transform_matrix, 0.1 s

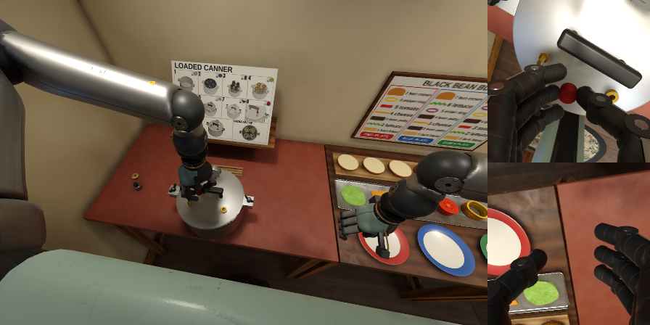R 355 -296 1008, 1 0 -100, 6 100 1, 45, tips 0 -30 145, 23 32 147, 0 32 147, -23 33 147. L 392 201 1051, -5 10 -99, 42 -90 -11, 13, tips 0 15 144, 23 -11 145, 0 -16 146, -23 -11 145. Base. Camera 128 11 1588, 59 10 -80, 16 -99 0
right matrix: -0.998 0.057 0.011 0.355 0.058 0.998 0.005 -0.296 -0.010 0.005 -1.000 1.008; gripper: 0.045; thumb: 0.000 -0.030 0.145; index: 0.023 0.032 0.147; middle: 0.000 0.032 0.147; ring: -0.023 0.033 0.147
left matrix: 0.906 0.420 -0.045 0.392 0.423 -0.901 0.101 0.201 0.002 -0.111 -0.994 1.051; gripper: 0.013; thumb: 0.000 0.015 0.144; index: 0.023 -0.011 0.145; middle: 0.000 -0.016 0.146; ring: -0.023 -0.011 0.145
base: 0.000 0.000 0.000

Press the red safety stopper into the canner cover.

right matrix: -0.998 0.057 0.011 0.355 0.057 0.998 0.005 -0.296 -0.011 0.005 -1.000 1.008; index: 0.023 0.033 0.147; middle: 0.000 0.032 0.146
left matrix: 0.906 0.420 -0.051 0.374 0.423 -0.901 0.096 0.148 -0.005 -0.109 -0.994 1.049; gripper: 0.001; thumb: 0.000 0.011 0.142; middle: 0.000 -0.008 0.144; ring: -0.023 -0.012 0.145
